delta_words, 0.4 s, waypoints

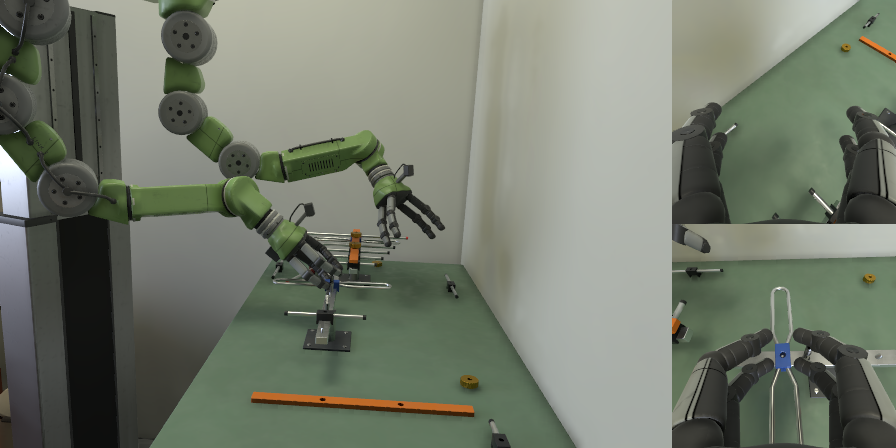R 2 334 1084, 79 62 -4, -5 0 -100, 20, tips 18 -19 147, 18 18 146, -18 19 146, -18 -20 146. L 190 268 1213, 45 71 -54, -77 0 -64, 126, tips 18 74 147, 18 -74 147, -18 -74 147, -18 74 147. Base. Camera 444, 1 20 98, 100 -4 0

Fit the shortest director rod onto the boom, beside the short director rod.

R up 2 open 5t500498500i500503500m500503500r500498500 L right 0 B500500500
